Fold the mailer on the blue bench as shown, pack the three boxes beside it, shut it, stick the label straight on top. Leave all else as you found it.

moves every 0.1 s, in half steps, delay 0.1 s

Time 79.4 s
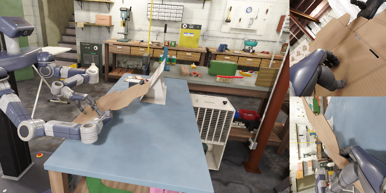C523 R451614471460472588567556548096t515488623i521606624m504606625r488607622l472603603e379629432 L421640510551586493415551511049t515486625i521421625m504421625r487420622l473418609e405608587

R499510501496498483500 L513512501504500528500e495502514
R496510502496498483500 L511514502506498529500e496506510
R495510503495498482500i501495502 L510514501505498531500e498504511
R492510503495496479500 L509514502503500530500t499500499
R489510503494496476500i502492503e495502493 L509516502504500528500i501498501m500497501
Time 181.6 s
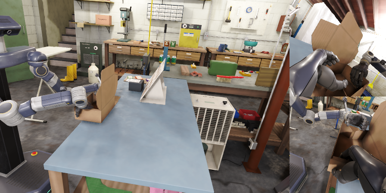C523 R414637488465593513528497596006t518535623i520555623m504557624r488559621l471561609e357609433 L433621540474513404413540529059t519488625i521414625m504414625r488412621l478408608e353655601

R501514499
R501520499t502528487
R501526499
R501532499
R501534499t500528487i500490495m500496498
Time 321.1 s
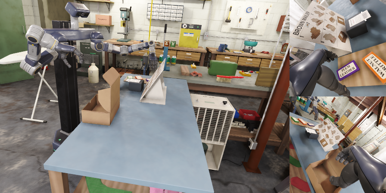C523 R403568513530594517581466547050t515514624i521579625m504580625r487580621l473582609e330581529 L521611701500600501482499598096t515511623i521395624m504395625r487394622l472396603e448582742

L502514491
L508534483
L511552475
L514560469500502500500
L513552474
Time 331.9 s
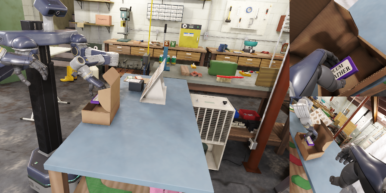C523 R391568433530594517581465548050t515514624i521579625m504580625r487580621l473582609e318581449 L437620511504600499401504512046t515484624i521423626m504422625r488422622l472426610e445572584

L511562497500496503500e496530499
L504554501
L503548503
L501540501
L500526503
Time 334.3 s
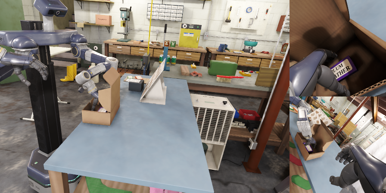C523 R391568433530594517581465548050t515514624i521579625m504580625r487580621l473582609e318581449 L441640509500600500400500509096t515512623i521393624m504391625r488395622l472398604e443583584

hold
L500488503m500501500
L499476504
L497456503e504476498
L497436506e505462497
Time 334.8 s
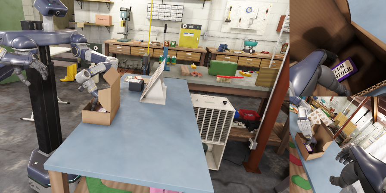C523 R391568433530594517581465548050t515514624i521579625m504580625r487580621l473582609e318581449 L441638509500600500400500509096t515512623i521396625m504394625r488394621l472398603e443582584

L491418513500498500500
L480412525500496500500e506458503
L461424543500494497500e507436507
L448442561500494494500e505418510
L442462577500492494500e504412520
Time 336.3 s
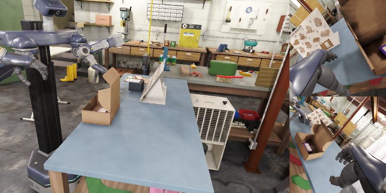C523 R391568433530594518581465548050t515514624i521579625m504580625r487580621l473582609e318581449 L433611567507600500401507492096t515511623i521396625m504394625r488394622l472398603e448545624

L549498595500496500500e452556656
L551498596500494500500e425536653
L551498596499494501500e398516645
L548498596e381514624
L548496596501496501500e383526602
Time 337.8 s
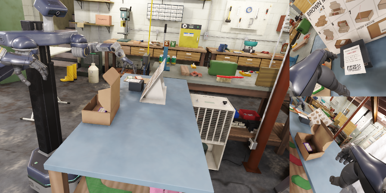C523 R391568433530594517581465548050t515514624i521579625m504580625r487580621l473582609e318581449 L472612647500600499402500481096t515511623i521396625m504394625r488394622l472398603e384574690

L539522594501496501500e500544492
L541524595500496500500e501520496
L541526593501496499500e508510497
L541528593501496499500e514506496
L542530591501496499500e522504496
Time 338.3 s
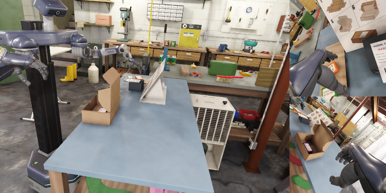C523 R391568434530594517581465548050t515514624i521579625m504580625r487580621l473582609e318581449 L484618673499600499403499477096t515511623i521396625m504394625r488394622l472398603e385587688

L540530587501496499500e525502496
L532524572501496499500
L524516554
L512508529
hold
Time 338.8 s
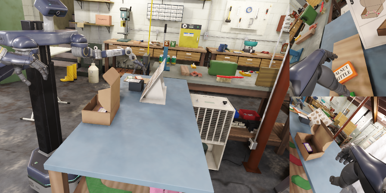C523 R391568434530594517581465548050t515514624i521579625m504580625r487580621l473582609e318581449 L494626695499600499403499474096t515511623i521396625m504394625r488394622l472398603e391588687

hold
hold
L502512507t500496501i500504500m500506500r500505500l500501501
L505526512t500489501i500511500m500513500r500512500l500506503
L505536512t500488501i500510500m500513500r500512500
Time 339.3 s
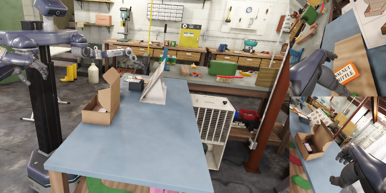C523 R391568434530594517581465548050t515514624i521579625m504580625r487580621l473582609e318581449 L494627696500600500403500474096t515511623i521398625m504395625r488395622l472398603e392589686

L503540508t500488500i500507499m500513500r500512500l501507503
L499536504t500489500i500508499m500512500r500512500l501507503
L494530500t500488500i500511500m500512500r500512500l500514503
L493518499t500488500i500511500m500512500r500512500l500516502e493506499
L493508499t500495500i500511500m500505500r500505500e493500502
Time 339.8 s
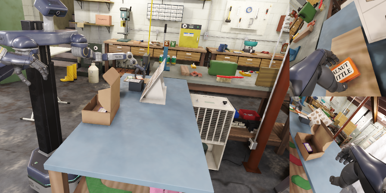C523 R391568434530594517581466548050t515514624i521579625m504580625r487580621l473582609e318581449 L495637698500600500403500474062t515493625i521414625m504416625r488415622l473410609e392594685

L493502499t500504500i500505500m500499500r500505500l500503500
Lt500499500i501500500m500501500r500501500l500502500
Lt500491500i500501500m500502500
Lt500485499i500505500m500504500r500502500
Lt500485498i500507499m500504499
Lt500485498i500509499m500506499l500502500
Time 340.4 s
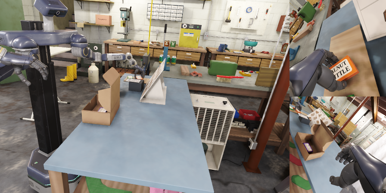C523 R391568434530594517581465548050t515514624i521579625m504580625r487580621l473582609e318581449 L494638698500600500403500474052t515488625i521421626m504421625r488421622l472423609e391594685

Li500509499
Lm500506499r500503499
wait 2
L497492500
L497480500
L499460501
L500448500
L499450499
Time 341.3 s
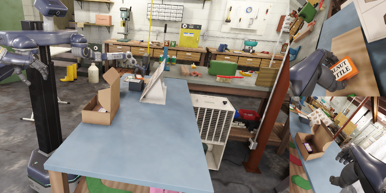C523 R391568434530594517581466548050t515514624i521579625m504580625r487580621l473582609e318581449 L494634698500600500403500474051t516488624i521422625m504422625r487422621l472425609e391592685

L499460499
L499476501
Le500488503
hold
hold
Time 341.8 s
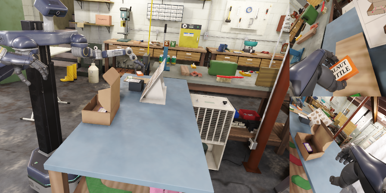C523 R391568434530594517581465548050t515514624i521579625m504580625r487580621l473582609e318581449 L494626698500600500403500474051t516488624i521422625m504422625r487422621l472425609e392588687

L486490477
L475480453500502500500
L466472432
L460466419500504500500e473494506
L457466413e476492506
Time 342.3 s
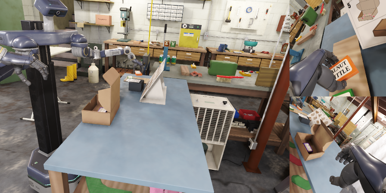C523 R391568434530594517581466548050t515514624i521579625m504580625r487580621l473582609e318581449 L490623689500600500403500475051t516488624i521422625m504422625r487422621l472425609e388588687

L455468412499504501500e484508499
L457470410499504501500e494522495
L459472410499504501500e506534490
L458476409500506500500e520550480
L458478409e534560471
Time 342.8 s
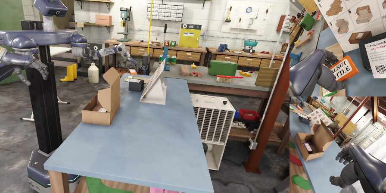C523 R391568434530594517581466548050t515514624i521579625m504580625r487580621l473582609e318581449 L478614664500600500402500479051t516489624i521422625m504422625r487422621l472425609e384592687

L458482409499504499500e537548471
L459486407
L459490407500504500500
L461492406500504500500e545492495
L459496405499504499500e549478496
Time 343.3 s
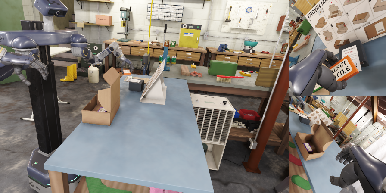C523 R391568433530594517581466548050t515514624i521579625m504580625r487580621l473582609e318581449 L467610639501600501402502482051t516489624i521422625m504422625r487422621l472425609e393601681

L459498407500504497500e560478489
L459498407500504497500e574468486
L459500407499504499500e584438484
L458502409e595412478
L457502408499502499500e605400457
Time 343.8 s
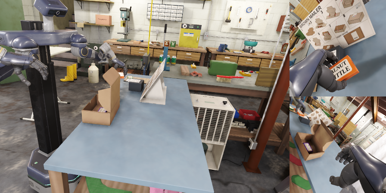C523 R391568433530594517581465548050t515514624i521579625m504580625r487580621l473582609e318581449 L456610612504600501401504486051t516489624i521422625m504422625r487422621l472425609e411592678

L457502408500504497500e611402430
L455502409t499485498r500502500e608400406
L455502409500502500500e597400383
L455500409499504499500e576408364
L454500408e556412357
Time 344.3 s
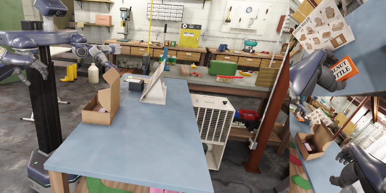C523 R391568433530594517581466548050t515514624i521579625m504580625r487580621l473582609e318581449 L444611586506600501401506489051t515489624i521422625m504422625r487422621l472425609e440564656

L455498406499504501500e532412357
L458498406500506500500e512424361
L459498407499506499500e503460371
L465500407499506499500e500496382
L469500405500508500500e495508394
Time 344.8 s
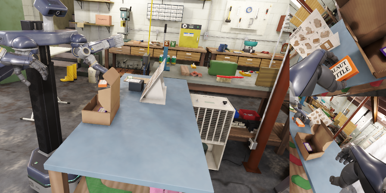C523 R391568433530594517581465548050t515514624i521579625m504580625r487580621l473582609e318581449 L432611560507600501401507493051t515489624i521422625m504422625r487422621l472425609e448544617

L476500404499510501500e489508410
L485500403499510501500e484510422
L500502404499510501500e484512434
L514504406499508504500e486514447
L532508410497508506500e489518461
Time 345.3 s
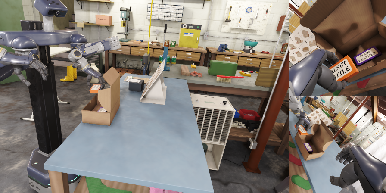C523 R391568433530594517581465548050t515514624i521579625m504580625r487580621l473582609e318581449 L427611532506600501400506501051t515489624i521422625m504422625r487422621l472425609e445546592

L544516418497506506500e493522469
L548534431499506507500e497532476
L547552448499506504500
L535566473499506501500
L521572492
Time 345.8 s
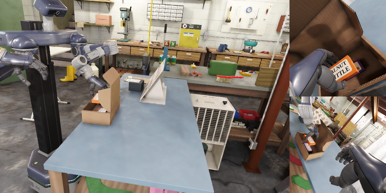C523 R391568433530594517581465548050t515514624i521579625m504580625r487580621l473582609e318581449 L438619510500600501400500507051t515489624i521422626m504422625r487422621l472425609e443554582

L510564501
L504552501
L500536503
L500520503
hold
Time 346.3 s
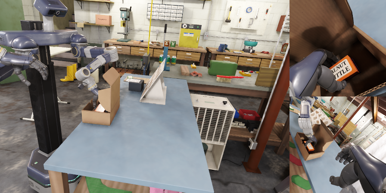C523 R391568433530594517581465548050t515514624i521579625m504580625r487580621l473582609e318581449 L441635509500600500400500508051t515489624i521422625m504422625r487422621l472425609e443564581

L500500503
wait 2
Lt500492500i500504500m500503500r500501500
Lt500499500i500500501m500501500r500501500
Lt500502500i500498500m500498500r500498500l500498500
Lt500502500i500497500m500497500r500497500l500497500
Lt500503500i500496499m500496500r500495500l500495500
Lt500507500i500491500m500492500r500491500l500489500
Lt500514500i500484500m500484500r500485500l500483498
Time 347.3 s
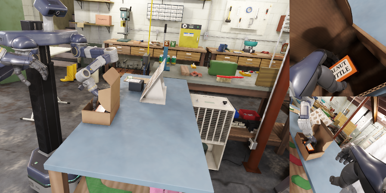C523 R391568433530594517581465548050t515514624i521579625m504580625r487580621l473582609e318581449 L441637509500600500400500508057t515492624i521419626m504419625r487419621l472422609e443564581

Lt500519499i500479499m500478500r500481500l500480494
Lt500514499l501487495
Lr500492500l500491495
Lr500495500
hold
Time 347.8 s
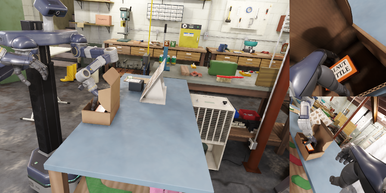C523 R391568433530594517581465548050t515514624i521579625m504580625r487580621l473582609e318581449 L441637509500600500400500508096t515512623i521395625m504396626r487398622l473399604e443564581

L497494503
L497486503
L500470503
L499452504
L492434509500498500500e500462508
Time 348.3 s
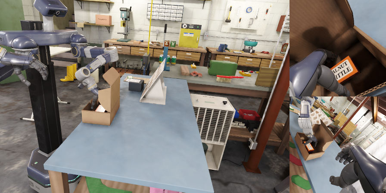C523 R391568433530594517581465548050t515514624i521579625m504580625r487580621l473582609e318581449 L441633509500600500400500508096t515512623i521395625m504395625r487394622l473400604e443563582

L481422521500496500500e499454510
L467424537499494499500e501458517
L451442555498494496500e501466517
L445460571500494494500e502474518
L445476582501494493500e500466518
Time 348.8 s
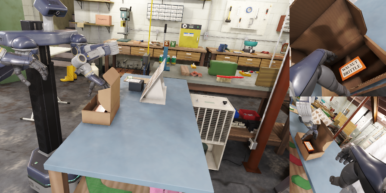C523 R391568433530594517581465548050t515514624i521579625m504580625r487580621l473582609e318581449 L434615516502600499400502505096t515512623i521395625m504395625r487394622l473400604e444552586

L456486592501492496500e497454527
L472492601503492497500e505466542
L490496604501492499500e512480559
L507500603500492500500
L520500604500492500500
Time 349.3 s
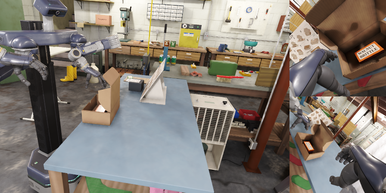C523 R391568433530594518581465548050t515514624i521579625m504580625r487580621l473582609e318581449 L425611541507600500400507498096t515512623i521395625m504395625r487394622l473400604e445543596

L528500600501494501500e509492604
L534502597501496501500e505510617
L541502595501496501500e502540633
L545502594e490558646
L548500594500498500500e469566655
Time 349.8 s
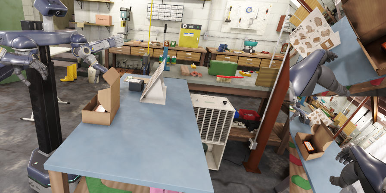C523 R391568433530594518581465548050t515514624i521579625m504580625r487580621l473582609e318581449 L434611569506600500400506493096t515512623i521395625m504395625r487394622l473400604e448546628

L548500594500498500500e442552655
L548502594500498500500e413524648
L548502594500498500500e393512635
L544500595500498503500e379514617
L542500597e374516594
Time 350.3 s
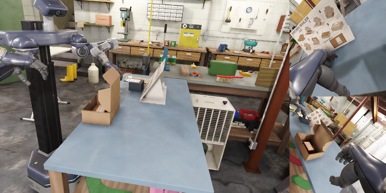C523 R391568433530594517581465548050t515514624i521579625m504580625r487580621l473582609e318581449 L447612594505600500401505491096t515512623i521395625m504395625r487394622l473400604e429557669

L538500598499496501500e372518574
L535500599499496501500e378520555
L531502600500496503500e389514537
L526502588e412512523
L516502563e441510512
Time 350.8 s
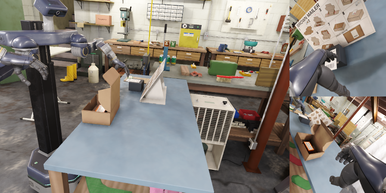C523 R391568433530594517581465548050t515514624i521579625m504580625r487580621l473582609e318581449 L458612621502600500401502489096t515512623i521395625m504395625r487394622l473400604e395562689

L513502546e466528505
L511502542500498500500e483594498
L510502543e491640486
L512504553500498503500e494658471
L514504566e497642455
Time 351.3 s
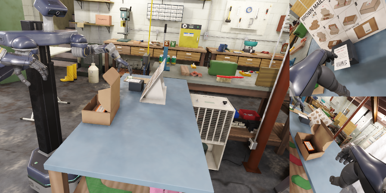C523 R391568433530594517581465548050t515514624i521579625m504580625r487580621l473582609e318581449 L462613635502600500401502487096t515512623i521395625m504395625r487394622l473400604e384581690

L513510573500498503500e496614451
L513514587e496590451
L514516596501498501500e498570458
L513520600e499550465
L514520601503498500500e507540468
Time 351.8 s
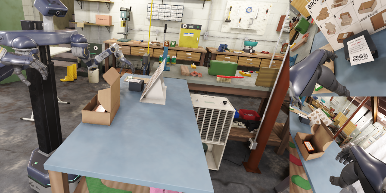C523 R391568433530594517581465548050t515514624i521579625m504580625r487580621l473582609e318581449 L467616657500600499401499485096t515512623i521395625m504395625r487394622l473400604e383611677

L513522600e515534468
L511524599501498499500e522530469
L510526600e528522474
L508526596e531514480
L507522582e533508484
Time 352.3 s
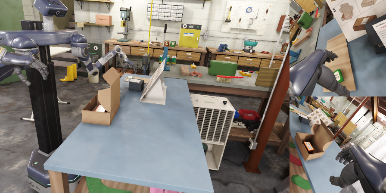C523 R391568433530594517581465548050t515514624i521579625m504580625r487580621l473582609e318581449 L470622685500600499401500484096t515512623i521395625m504395625r487394622l473400604e387620669

L505516561e529504488
L503508532e517502493
L499500510
L499496501
L499496499500498500500
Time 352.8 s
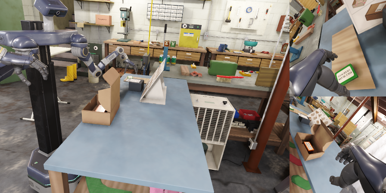C523 R391568434530594517581465548050t515514624i521579625m504580625r487580621l473582609e318581449 L472626698500600500401500484096t515512623i521395625m504395625r487394622l473400604e393621666

hold
hold
L499514501t500492501i500507501m500504500r500504500l499505502e505510486
L499530501500502500500t500484501i500514501m500512500r500512500l500512505e510520474
L499540501t500485501i500513500r500512500l500512504e510524468
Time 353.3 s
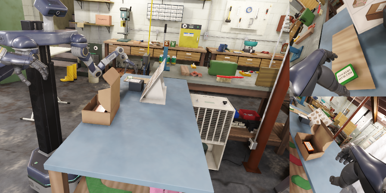C523 R391568434530594517581465548050t515514624i521579625m504580625r487580621l473582609e318580449 L472627698500600500401500483096t515510624i521397625m504396625r487395622l473401605e393622665

L499540501t500488500i500510500m500512500r500512500l500513501e507522468
L496536502t500488500i500511500m500512500r500512500l499509500e500518476
L497530500t500486500i500512500m500512500r500512500
L499518501t500488500i500511500m500512500r500512500
L499508501t500491500i500510500m500512500r500512500l500503500
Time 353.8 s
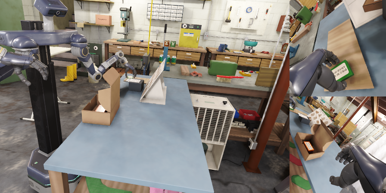C523 R391568434530594517581465548050t515514624i521579625m504580625r487580621l473582609e318581449 L472638698500600499401500484056t515488625i521418626m504415625r487415622l473421610e394627658

Lt500503500i500501500m500505500r500505500
Lt500499500i500501500m500500499r500501500l500503500
Lt500492499i500503499m500500499r500501500
Lt500485498i500506499r500501500
Lt500484498i500507499m500503500
Lt500484497i500508499m500505499l500502500
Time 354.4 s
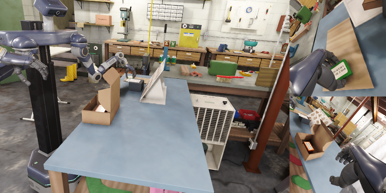C523 R391568433530594517581465548050t515514624i521579625m504580625r487580621l473582609e318581449 L472639698500600500401500484046t515484624i521423625m504422625r487423622l472425610e394627658

hold
Li500509499m500505499
Lr501502499
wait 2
L500492500
L499480501
L499462501
L497448500
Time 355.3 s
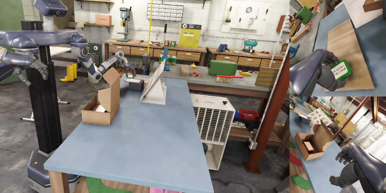C523 R391568434530594517581465548050t515514624i521579625m504580625r487580621l473582609e318581449 L472636698500600500401500484045t515483624i521423625m504423625r488423621l472426610e394627658

L497450500
L499462501r500501500
L500480500
hold
L499498501
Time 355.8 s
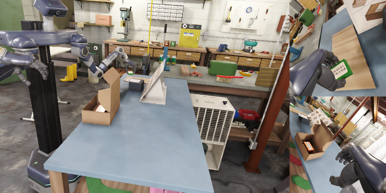C523 R391568434530594517581465548050t515514624i521579625m504580625r487580621l473582609e318581449 L472626698500600500401500484045t515483624i521423625m504423625r488423621l472426610e397623662

hold
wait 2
L494490476
L493480448
L492474425500502500500
L488470411
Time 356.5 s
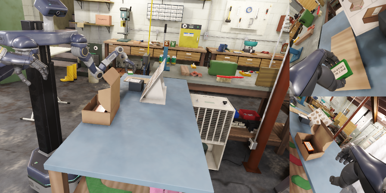C523 R391568434530594517581466548050t515514624i521579625m504580625r487580621l473582609e318581449 L471624693500600500401500484045t515483624i521423625m504423625r488422621l472426610e397624661

L485468406e502510486
L485468406
L483472405499502501500
L485474403
L485478403500502500500
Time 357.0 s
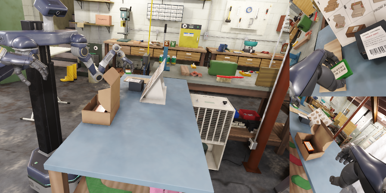C523 R391568434530594517581465548050t515514624i521579625m504580625r487580621l473582609e318581449 L468616667500600500401500485045t515483624i521423625m504423625r488422621l472426610e399627656

L482482403
L477486402499502499500e513502485
L476488404498502496500e502492510
L476492404500504497500e499478534
L475494405500504497500e508466545
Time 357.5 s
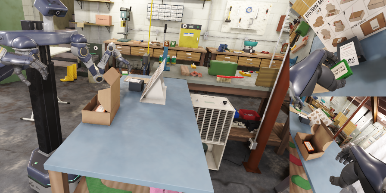C523 R391568433530594517581465548050t515514624i521579625m504580625r487580621l473582609e318581449 L462611639502600500401502486045t515483624i521423625m504423625r488422621l472426610e402628653

L472498405t501486498e521456546
L470500404497502497500e538442545
L468500404498504496500e556426542
L466502406e580408531
L463502406498502496500e598388510
